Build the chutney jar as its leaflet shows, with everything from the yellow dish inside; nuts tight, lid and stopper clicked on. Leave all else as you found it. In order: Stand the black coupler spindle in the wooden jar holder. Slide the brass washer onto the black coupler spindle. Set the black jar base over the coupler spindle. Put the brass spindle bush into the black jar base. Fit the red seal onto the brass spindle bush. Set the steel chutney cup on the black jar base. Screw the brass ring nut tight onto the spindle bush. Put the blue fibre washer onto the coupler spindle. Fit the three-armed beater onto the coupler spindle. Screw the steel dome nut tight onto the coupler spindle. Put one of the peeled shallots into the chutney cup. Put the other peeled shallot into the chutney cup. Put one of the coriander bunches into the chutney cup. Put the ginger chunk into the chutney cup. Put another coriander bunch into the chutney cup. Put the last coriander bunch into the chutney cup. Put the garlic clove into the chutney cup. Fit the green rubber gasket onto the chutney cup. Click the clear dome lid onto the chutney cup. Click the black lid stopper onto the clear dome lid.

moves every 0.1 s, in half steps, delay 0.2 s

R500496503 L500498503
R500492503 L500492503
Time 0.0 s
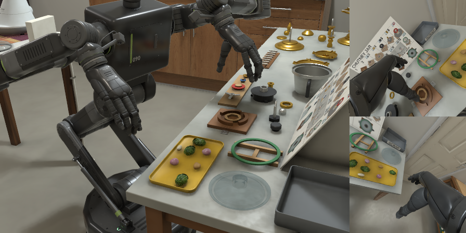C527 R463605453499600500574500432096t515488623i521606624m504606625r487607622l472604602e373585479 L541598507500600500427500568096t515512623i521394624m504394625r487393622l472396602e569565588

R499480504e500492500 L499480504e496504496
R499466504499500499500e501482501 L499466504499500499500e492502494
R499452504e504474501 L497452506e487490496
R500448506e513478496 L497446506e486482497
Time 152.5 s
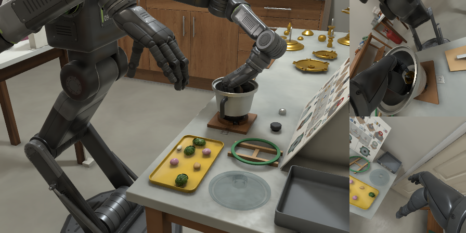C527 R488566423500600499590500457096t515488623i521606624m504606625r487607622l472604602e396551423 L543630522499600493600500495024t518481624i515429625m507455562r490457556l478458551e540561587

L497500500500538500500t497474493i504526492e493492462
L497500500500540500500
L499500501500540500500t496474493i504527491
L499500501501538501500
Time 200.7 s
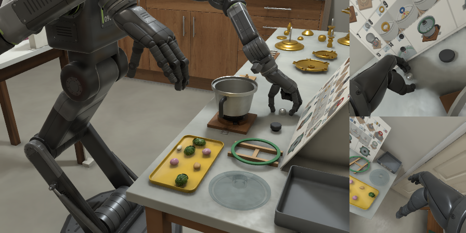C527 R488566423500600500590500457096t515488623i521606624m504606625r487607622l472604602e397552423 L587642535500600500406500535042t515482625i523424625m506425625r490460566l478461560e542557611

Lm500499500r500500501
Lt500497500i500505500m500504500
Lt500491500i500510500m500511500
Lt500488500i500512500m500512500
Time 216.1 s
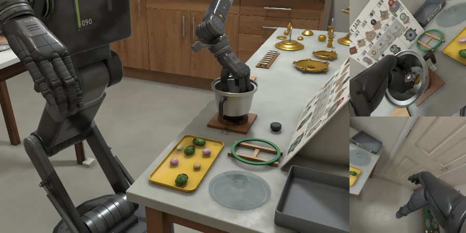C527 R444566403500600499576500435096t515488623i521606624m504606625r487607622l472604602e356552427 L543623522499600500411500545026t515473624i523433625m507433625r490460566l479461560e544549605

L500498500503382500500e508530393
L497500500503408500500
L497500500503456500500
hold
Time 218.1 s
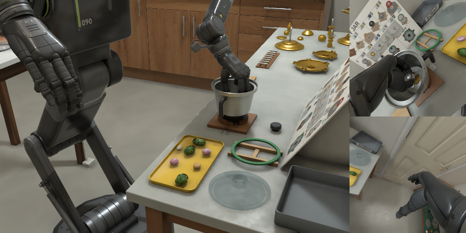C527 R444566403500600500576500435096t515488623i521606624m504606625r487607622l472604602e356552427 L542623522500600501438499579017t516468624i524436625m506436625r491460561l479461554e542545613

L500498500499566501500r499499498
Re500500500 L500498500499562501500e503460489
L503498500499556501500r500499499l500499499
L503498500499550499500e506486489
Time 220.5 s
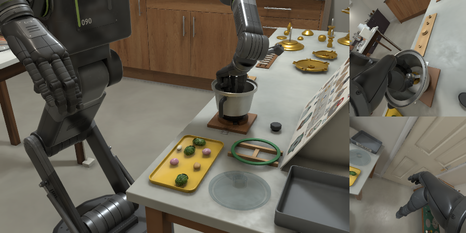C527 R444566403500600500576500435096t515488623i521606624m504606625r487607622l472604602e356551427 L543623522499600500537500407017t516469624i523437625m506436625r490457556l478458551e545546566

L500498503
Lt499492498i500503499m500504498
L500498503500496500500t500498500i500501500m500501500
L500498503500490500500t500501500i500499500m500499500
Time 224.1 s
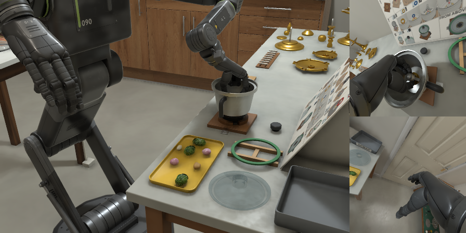C527 R444566403499600500576500435096t515488623i521606624m504606625r487607622l472604602e356552427 L543623522500600499406500467026t515473624i524432625m506432625r490460566l478461559e546558586

hold
L500498503500500500500
Lt500497500i500503500m500504500
Lt500495500i500504500m500505500
L500500500500502500500i500504500m500505500e501492499
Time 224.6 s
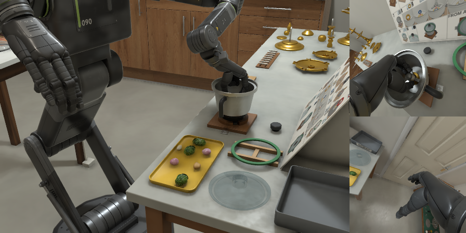C527 R444566403500600500576500435096t515488623i521606624m504606625r487607622l472604602e356552427 L543623522500600500406500465026t515473624i524432625m506432625r490460566l478461559e546558585

L501500501500506500500t500499500m500501499
L500500503500510500500t500495498m500503498
L500500503500516500500t501490497i499503499m500505498r500500497l501500497
L499498501500532500500t501486496i499505499m500507498
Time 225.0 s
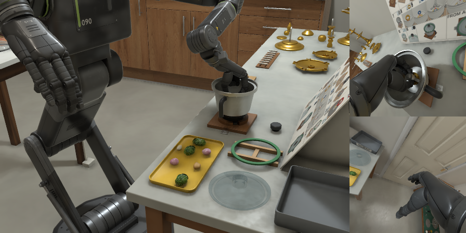C527 R444566403500600500576500435096t515488623i521606624m504606625r487607622l472604602e356552427 L543623522500600500405500468020t515471625i524436625m506435625r490460566l478461559e546557585

L500498503500566500500i499506498
L500498503499598501500m500508497r500500497l501500498e496466586
L501500504499616501500i499506498l500500498
L500500503499620501500t499487496r500500497l500500498
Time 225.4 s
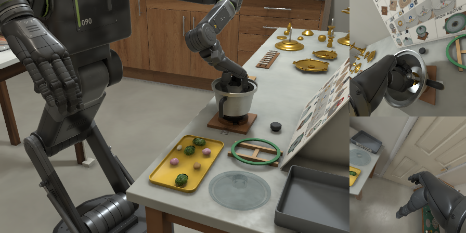C527 R444566403500600500576500435096t515488623i521606624m504606625r487607622l472604602e356552427 L543623522500600500400500499018t516469624i524436625m506436625r491460563l479461556e546554595

L499498504500620500500r499500497l500500498e475468599
L500498503497616500500e477456576
L501500501497596500500m499507498r500499497l500499498
L501498501499578501500
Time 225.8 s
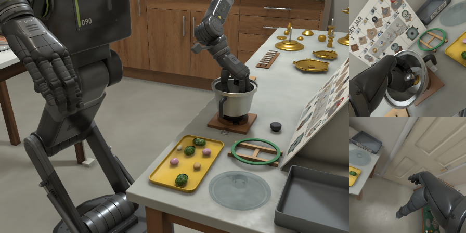C527 R444566403500600500576500435096t515488623i521606624m504606625r487607622l472604602e356552427 L542623522500600502432499573017t516469624i524437625m507437625r490460559l479461554e542546614

L500498500499566501500
L501498501499560501500r499499499l500499499
L503498500499556501500e508466483
L503500500500552500500
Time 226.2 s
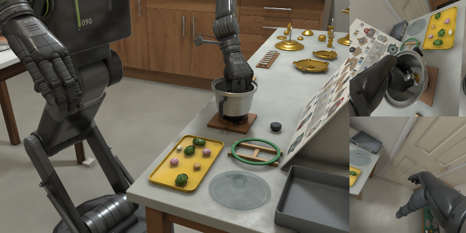C527 R444566403500600500576500435096t515488623i521606624m504606625r487607622l472604602e356552427 L542623522500600501479499598017t516469624i524437625m506437625r490459557l479460552e541540616

L503498500499550499500t498488496r500499499l500499499e503508492
L500500500500552500500e501532499
L500500500500562500500e503548492
L500500500500576500500e506550480
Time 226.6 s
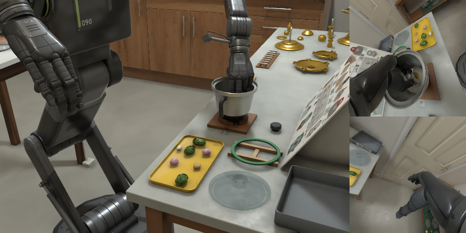C527 R444566403500600500576500435096t515488623i521606624m504606625r487607622l472604602e356552427 L543623522500600501516499599017t516469624i524437625m506437625r490458556l478458551e542540614

L499500501499588501500
L499500501499600501500
L500498500500610500500e523514409
L501498499500618500500
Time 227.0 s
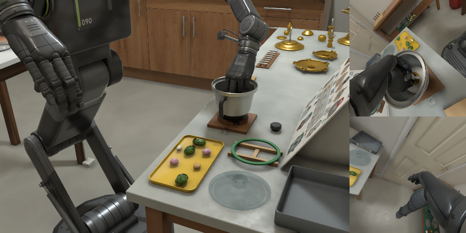C527 R444566403500600499576500435096t515488623i521606624m504606625r487607622l472604602e356552427 L543623522500600500558499582017t516469624i524437625m506437625r490458556l478458551e543547610

L501498499500618500500
L499500499501618499500e507504394
L499500501501620499500e503490393
L499498501501622499500
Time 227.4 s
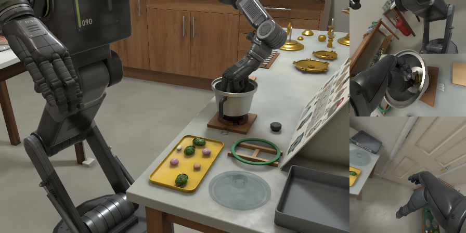C527 R444566403499600500576500435096t515488623i521606624m504606625r487607622l472604602e356552427 L543623522499600499600501507017t516469624i524437625m506437625r490458556l478458551e547551586

L500498500500620497500e494484418
L500500500500620497500t497488497r500499500
L500498503500612497500e493480451
L500498503501574499500
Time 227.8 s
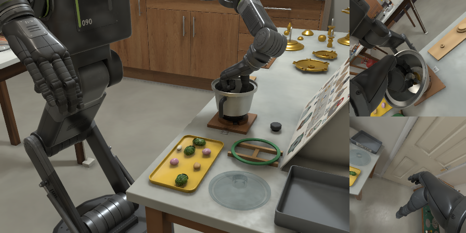C527 R445566403499600500576500435096t515488623i521606624m504606625r487607622l472604602e356552427 L543623522499600499572500431017t516469624i524437625m506437625r490458556l478458551e546548570

L501498501500532497500
hold
hold
hold
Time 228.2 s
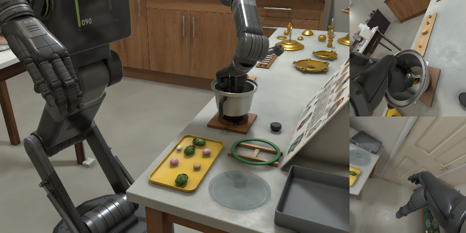C527 R444566403500600500576500435096t515488623i521606624m504606625r487607622l472604602e356552427 L543623522499600500537500407017t514469624i524437625m506437625r490457556l478458551e545546567

L500500503501496499500t500494498i500503499m500503498
L500500503500492500500t501500500i500499500m500501500
L500500503500482500500t500501500m500499500
L500498503500470500500t500501500i500498500m500498500
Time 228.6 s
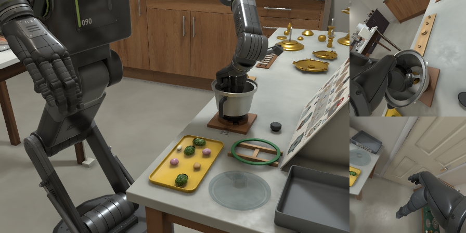C527 R444566403500600500576500435096t515488623i521606624m504606625r487607622l472604602e356552427 L543623522500600500538500408017t514469624i524437625m506437625r490457556l478458551e545546566

L500500503500436500500t500502500i500498500m500498500
L501500504499404499500t500502500i500498500m500498500e507510544
L501500504499386499500i500498500
L501496504500382500500t500502500i500499500m500498500r500501502l500501501e507504575
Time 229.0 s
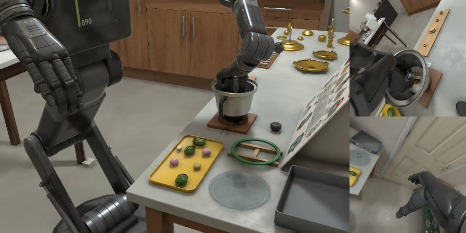C527 R444566403500600500576500435096t515488623i521606624m504606625r487607622l472604602e356552427 L543624521500600500566500425022t514471624i524434625m506435625r490457556l478458551e546548571

L501498504499382501500r500500504l501503503
L501498504499382501500r500501504l500501504e499498600
L499498504497382500500t501501500m501499500r500502507l501501503
L499496504499382499500r500502505l501501506e487486609
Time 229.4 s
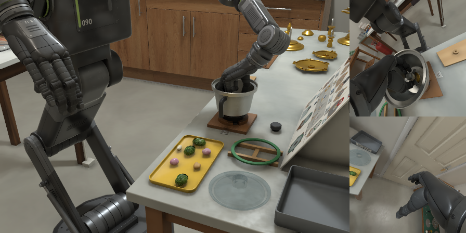C527 R444566403500600500576500435096t515488623i521606624m504606625r487607622l472604602e356552427 L543624522500600501600500496026t514473624i524433625m506433625r490457559l478460553e547549588

L497498503500382500500r500500503
L497498503499386501500r500500502
L497498503497400500500e480474571
L499498501499420499500
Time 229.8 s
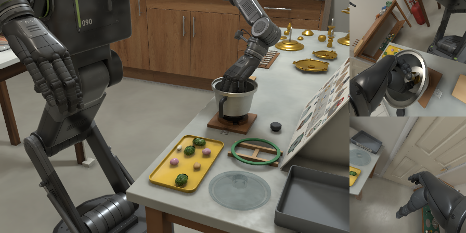C527 R444566403499600500576500435096t515488623i521606624m504606625r487607622l472604602e356552427 L543624522500600502570499571027t515474624i524433625m506432625r490459564l479461559e544547607

L500496500499432499500r500501501
L497498500499438499500
L497498500499442499500e496476510
L497498500500444500500
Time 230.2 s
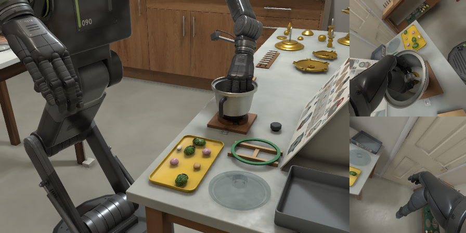C527 R444566403500600500576500435096t515488623i521606624m504606625r487607622l472604602e356552427 L543624522500600501522499598027t515474624i524433625m507432625r490460566l479461559e541542615

L497498500499446501500
L499500501500444500500
L500500500500436500500
L503498500500426500500
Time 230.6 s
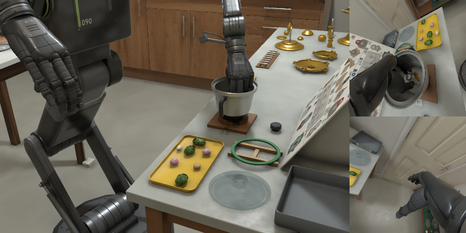C527 R444566403500600500576500435096t515488623i521606624m504606625r487607622l472604602e356552427 L542624522499600500483500599027t515474624i524433625m507432625r490460566l479461559e541542617

L501498499499418499500e510522476
L501498499499404499500
L500498497500390500500
L500498497500382500500e525532398
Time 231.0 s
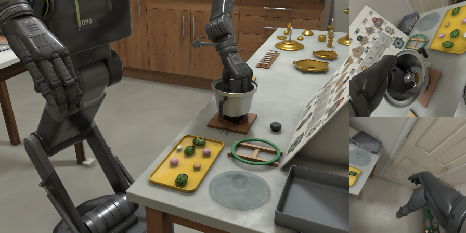C527 R444566403499600499576500435096t515488623i521606624m504606625r487607622l472604602e356552427 L542624522500600500437500577027t515474624i524433625m507432625r490460566l479461559e542547612

L500500497501380499500
L500500500503380500500
L499500501503388500500e503536398
L499498501503428500500
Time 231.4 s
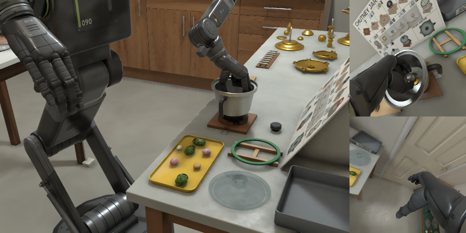C527 R444566403500600499576500435096t515488623i521606624m504606625r487607622l472604602e356552427 L543623522500600499400500507027t515474624i524433625m507432625r490460566l479461559e546554592

hold
hold
L500500503501500501500
hold
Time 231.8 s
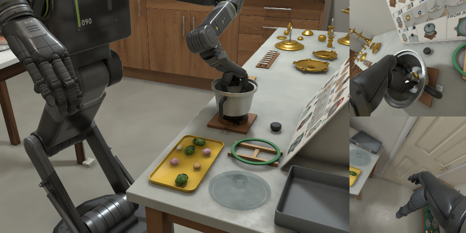C527 R444566403500600500576500435096t515488623i521606624m504606625r487607622l472604602e356552427 L543623522500600499406500465027t515474624i524433625m507432625r490460566l479461559e546557584

hold
hold
hold
hold
L499500501
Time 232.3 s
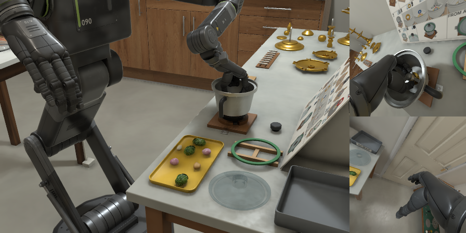C527 R444566403500600500576500435096t515488623i521606624m504606625r487607622l472604602e356552427 L542624522500600500406500465027t515474624i524433625m507432625r490460566l479461559e546557584

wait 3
Lt500496500i500504500m500505500
L501498501500502500500
L501498501500504500500t500496500i500504500m500506499
L500498503500508500500i500501500m500501499
L500500503500516500500t500496499i499501500m500503499r500500499
L500500503500530500500t501490497i499503499m499505498r500500497l500500498
